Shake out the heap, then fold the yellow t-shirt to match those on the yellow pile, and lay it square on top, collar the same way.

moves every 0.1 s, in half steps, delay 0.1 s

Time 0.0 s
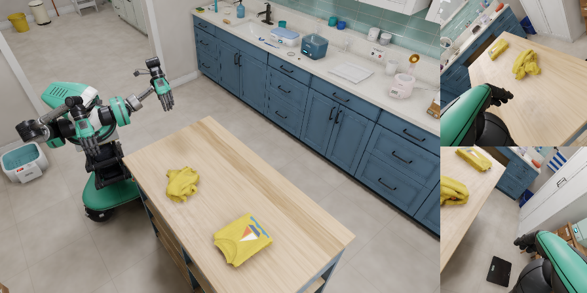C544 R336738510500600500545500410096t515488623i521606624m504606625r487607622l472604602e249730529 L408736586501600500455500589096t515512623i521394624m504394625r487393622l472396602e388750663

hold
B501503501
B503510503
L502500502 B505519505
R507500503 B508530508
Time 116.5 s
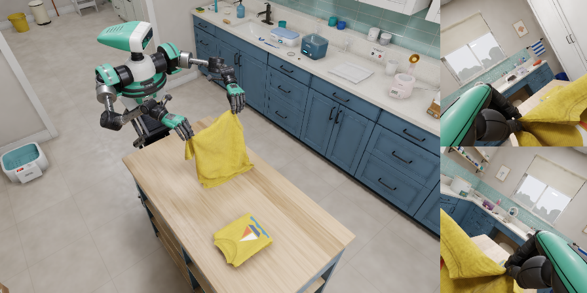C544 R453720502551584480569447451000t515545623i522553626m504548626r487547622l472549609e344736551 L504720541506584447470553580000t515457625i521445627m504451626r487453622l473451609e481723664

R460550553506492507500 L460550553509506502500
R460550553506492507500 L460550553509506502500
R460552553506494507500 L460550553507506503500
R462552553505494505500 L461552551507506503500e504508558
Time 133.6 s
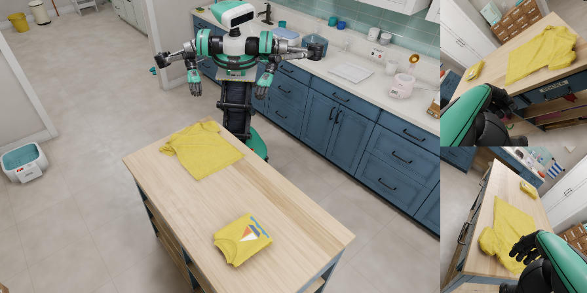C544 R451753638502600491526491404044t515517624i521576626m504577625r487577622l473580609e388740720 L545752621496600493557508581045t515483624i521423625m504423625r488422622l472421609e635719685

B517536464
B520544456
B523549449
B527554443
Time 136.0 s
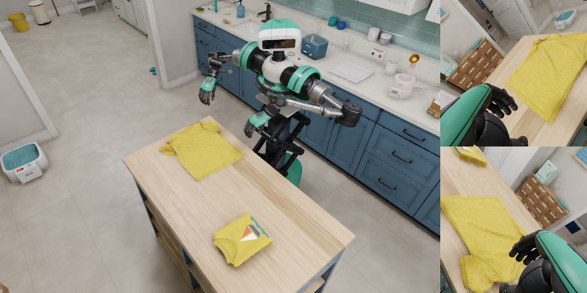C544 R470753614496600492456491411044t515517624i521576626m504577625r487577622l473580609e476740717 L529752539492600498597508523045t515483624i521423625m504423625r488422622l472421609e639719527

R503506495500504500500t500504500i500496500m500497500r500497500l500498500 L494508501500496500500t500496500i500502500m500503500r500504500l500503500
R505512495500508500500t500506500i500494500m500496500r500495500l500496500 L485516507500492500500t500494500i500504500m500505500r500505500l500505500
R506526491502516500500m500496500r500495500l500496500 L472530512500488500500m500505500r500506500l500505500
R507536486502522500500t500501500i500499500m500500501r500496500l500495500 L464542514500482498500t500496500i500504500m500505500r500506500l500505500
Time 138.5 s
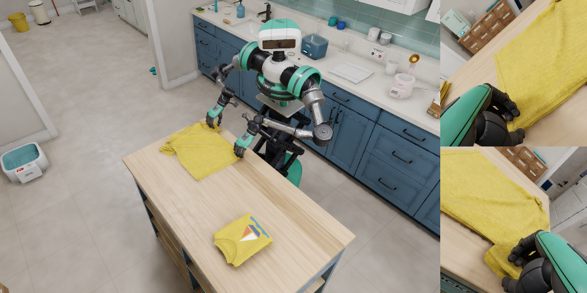C544 R476794605496600497419495441024t515527625i521566625m504566625r487566622l472567609e482762705 L513795545496600497581505558018t515470624i521437626m504437626r488437622l472434609e612747524

Rt501506499i500496500m500495500r500495500l500494500 Lt500496500i500506500m500506500r500506499l501506500
Rt501508499i500495500m500495500r500495500l500494500 Lt500496500i500506500m500506500r500506499l501506500
Rt501507499i500495500m500495500r500495500l500494500 Lt500496500i500506500m500506500r500505500l500506500
Ri500495500m500495500r500495500l500494500 Lt500495500i500507499m500506499r500504500l500505500
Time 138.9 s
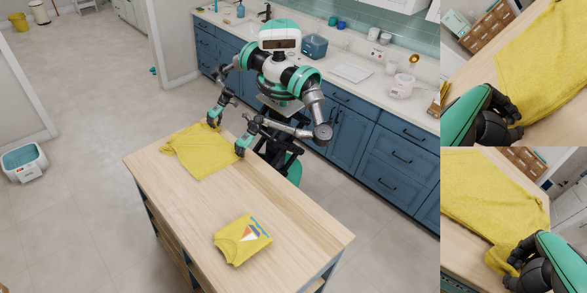C544 R476794605496600497419495441014t515531625i521561625m504560625r487559622l472560610e482762705 L513795545496600497581505558007t515466624i521444626m504443626r488445621l473441609e612747524

Rt500505500i500495500m500495500r500495500l500494500 Lt500495500i500507498m500507499r500505500l500506500
Rt500505500i500495500m500495500r500495500l500494500 Lt500494499i500506498m500506499r500505500l500506500
Rt500506500i500494500m500495500r500494500l500495500 Lt500493500m500506500
Rt500507499i500494499m500494499r500494500 Lt501489496i499505498m500503498
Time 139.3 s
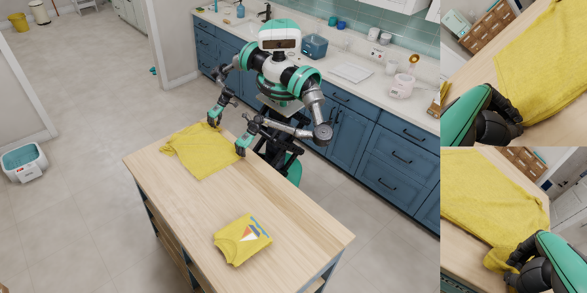C544 R476794605496600497419495441004t515535625i521555626m504554626r487553622l472552610e482762705 L512795545495600497581505558000t515463625i522449626m504449626r488451622l472449610e612747524

Rt500508499i500493498m500494499 Lt503470487i498516494m501509495
Rt501513496i500493497m500497498 Lt506455472i497525487m502514491
Rt503532486i498483493m501492495 Lt508452468i499529484m502515491
Rt507547473i497475487m501487492
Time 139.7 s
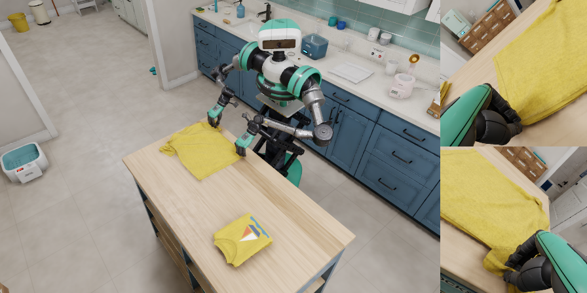C544 R476794605495600497419494441001t515536626i521552626m504551626r487547622l472549610e482762705 L513795545496600497581505558000t515459625i518448626m503451626r488453622l472451609e612747524

Rt508550467i496471484m501484491 Lt506456470
Ri496472485
hold
Li497531483m502514492
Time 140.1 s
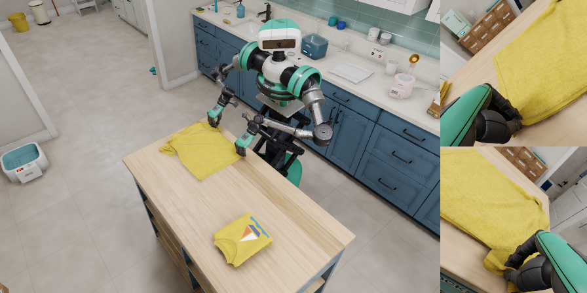C544 R476794605495600497419494441000t515538625i521552626m507553626r487547622l472549610e482762705 L513795545496600497581505558000t516456624i521447626m504452625r488453622l472451609e612747524

Ri497471484
Rm499483491
Lt506456470
Rt508549468
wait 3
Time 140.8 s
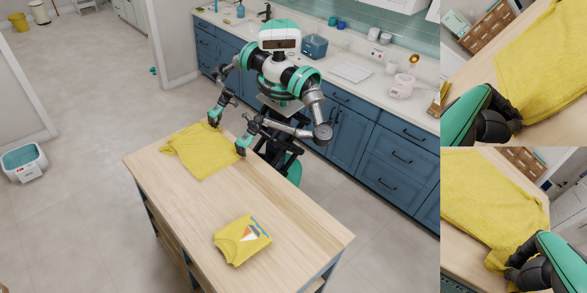C544 R476794605495600497419494441000t515539625i521552626m505553626r487547622l472549610e482762705 L513795545496600497581505558000t516456624i521447626m503453625r488453622l472451609e612747524

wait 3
R498500502 L498500500
R498494502 L498496500
R496486501 L498492498
R496478499e491490494 L500486498
R495472495 L499482496
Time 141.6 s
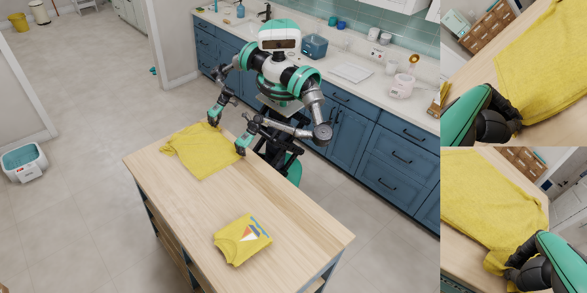C544 R476792605496600497419495441000t515539625i521552626m505553626r487547622l472549610e482762705 L512794545496600497581505558000t517456624i521447626m503453625r488453622l472451609e612747524

R493468495 L497480496
R491466494 L495480495
R486462491 L493478495
R481462488 L490478492
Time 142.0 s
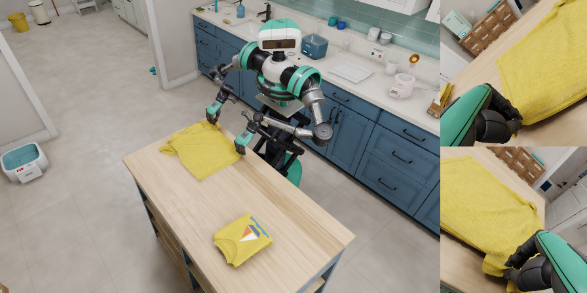C544 R474786604496600497419495441000t515539625i521552626m505553626r487547622l472549610e480760703 L512790544496600497581505558000t517456624i521447626m503453625r488453622l472451609e612746523

R476462484 L487478488
R474468483 L485480487
R472472481 L485484487
R469480478 L485490487
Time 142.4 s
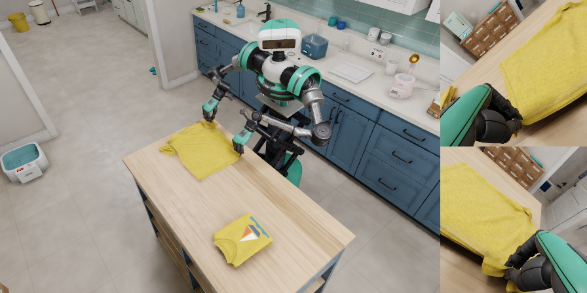C544 R469779601496600497419495441000t515539625i521552626m505553626r487547622l472549610e477760698 L509786542496600497581505558000t517456624i521447626m503453625r488453622l472451609e610745523

R469486478 L485492485
R467490476 L483494485
R464492475 L481496486
R462494473 L481498486
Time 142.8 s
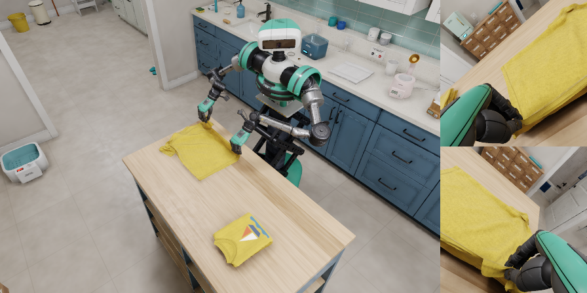C544 R462776596496600497419495441000t515539625i521552626m505553626r487547622l472549610e475759693 L506784539496600497581505559000t517456624i521447626m503453625r488453622l472451609e608745523

R462496473 L483498485
R464504473 L483500485
R464512473e494496479 L483506487
R464520475 L483510489
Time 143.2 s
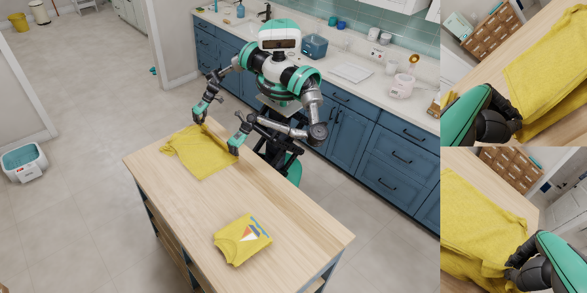C544 R455776590496600497419495441000t515539625i521552626m505553626r487547622l472549610e474759687 L502784536496600497581505558000t517456624i521447626m503453625r488453622l472451609e605745523

R466526474 L485514489
R468528476 L485512489
R471530479 L488514490
R476528482 L490512492
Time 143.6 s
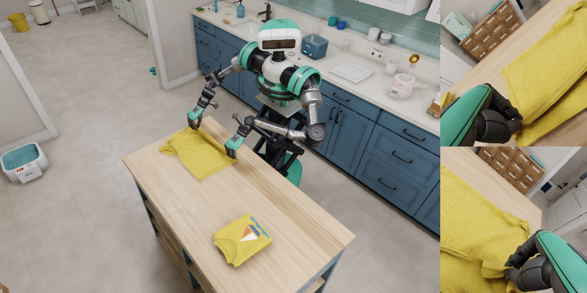C544 R448781585496600497419495441000t515539625i521552626m505553626r487547622l472549610e474759684 L499787534496600497581505558000t517456624i521447626m503453625r488453622l472451609e603747523

R481528486 L493512495
R487524488 L495510497
R490520492 L496508499
R493516495 L498506498
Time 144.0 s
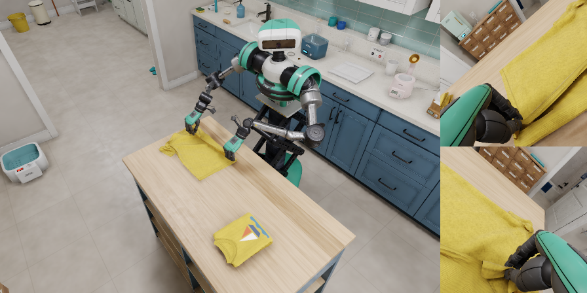C544 R444787582496600497419495441000t515539625i521552626m505553626r487547622l472549610e474760681 L497789532496600497581505558000t517456624i521447626m503453625r488453622l472451609e602748524

R495512495 L498504498
hold
hold
hold
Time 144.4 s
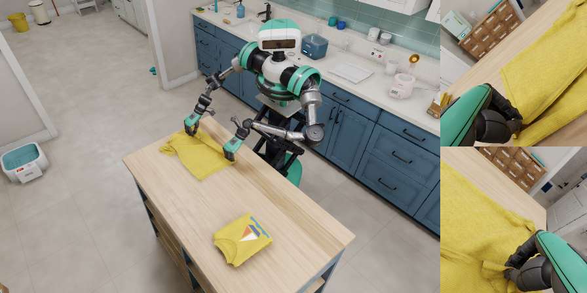C544 R443789581496600497419495441000t515539625i521552626m505553626r487547622l472549610e475761680 L497790532496600497581505558000t517456624i521447626m503453625r488453622l472451609e601748524

hold
R500500502 L500500502
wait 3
R498498500503500495500 L500500500504500497500e495492497
R496498499506500491500 L498500500507500493500
R493498497509500486500 L497498496509500486500
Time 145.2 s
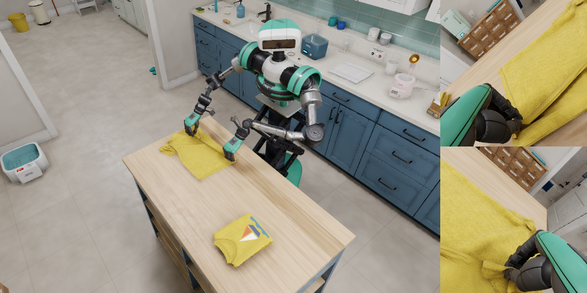C544 R443789581498600498419497441000t515539625i521552626m505553626r487547622l472549610e475761680 L497790532497600499581503559000t517456624i521447626m503453625r488453622l472451609e601748524

R493500495514500481500 L495498495512500481500
R491500494516502478500 L493498495516500478500
R493498493516500478500 L493498497516500476500
R491498496516500478500 L495498497516500476500
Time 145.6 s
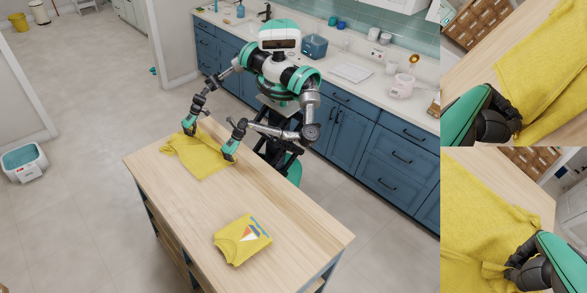C544 R442789581511599508420514442000t515539625i521552626m505552626r487547622l472549610e473759674 L496790532511599508580487558000t517455623i521447627m503453625r488453622l472451609e595747523

R491498496516500478500 L495498497516500478500i496532483
R491500494514500479500 L493498497516500478500
R493500493514500481500 L493500497514502479500
R495498495513500483500 L495500497511502483500
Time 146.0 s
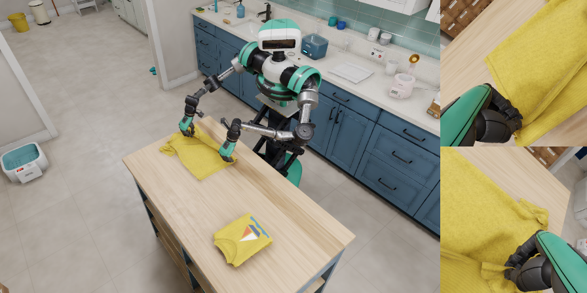C544 R441789580526595519424532444000t515539625i521552626m505552626r487547622l472549610e472755665 L496790532526595519576468556000t517455623i522446627m504454625r488453622l472451609e587746524

R498498498510500488500 L498498498508500488500
L500498500
L500498502502500498500
hold
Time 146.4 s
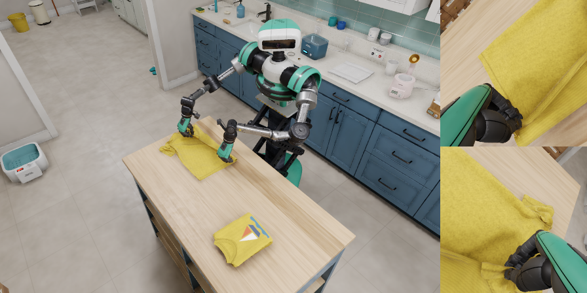C544 R441789579533591524426541446000t515539625i521552626m505552626r487547622l472549610e472753659 L495790531533591524574460554000t517455623i522446627m504454625r488453622l472451609e582745526

hold
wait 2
Rt507544473i497474486m500486492r500501500l500501500 Lt505462475i496529485m502510493r499499500l500499500
Rt503525488i499489494m500497496r500508500l498508501 Lt501481490i498512495m501498498r499492501l499492501
Rt500499498i499506499m498508499r500513501l500514500 Lt499507500i499496498m500487500r500487501l499485501
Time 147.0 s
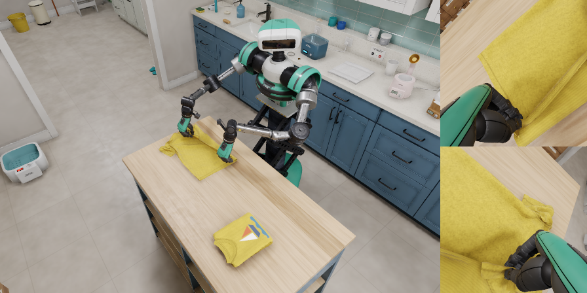C544 R441789580533591524426541446000t515539625i521552626m506553626r487547622l472550610e472753659 L495790532533591524574459553000t517455623i522446627m503454625r488453622l472451609e582745526

Rt499489500i499515501m497512500r500515500l500514500 Lt498518501i499487499m500482501r500485500l500485500
Rt500486500i499512499m498511500r500511500l501509499 Lt498521502i499489498m500483501r501489499l501490499
Rt500489501m499506500l501506499 Li500493499l501495499
Rt500496500i500501499 Lt500504501i500499500m500498501r500497500
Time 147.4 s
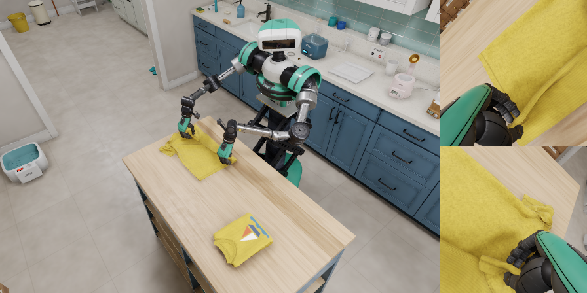C544 R441789580533591524426541446018t515531624i521565626m504564625r487563622l472565610e472753659 L495790532533591524574459554018t515469624i521435625m504436625r487437622l472435610e582745526

Ri500499500 Lt500499500i500502500m500501500
Rt500501500m500499500
Li500501500
hold
hold
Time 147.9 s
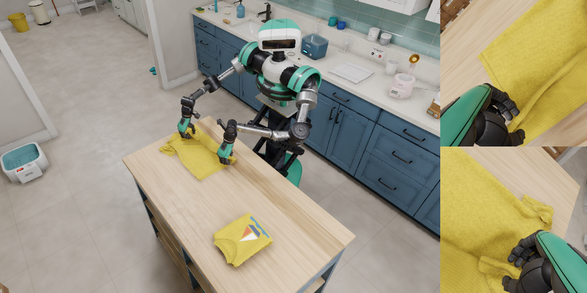C544 R441789580533591524426541446022t515528624i521565625m504565625r487565622l473568609e472753659 L495790532533591524574459554022t515472624i521435625m504434625r487434622l472433609e582745526

R495494497t500498500i500502500m500503500r500503500l500502500 L497494496t500502500i500498500m500498500r500498500l500497500
R491486494t500496500i500504500m500504500r500504500l500504500 L493486493t500504500i500496500m500496500r500496500l500496500
R485476489 L485476489
R483470485 L481470488500500502500l500498500
R478466484495500507500 L478466484495500507500
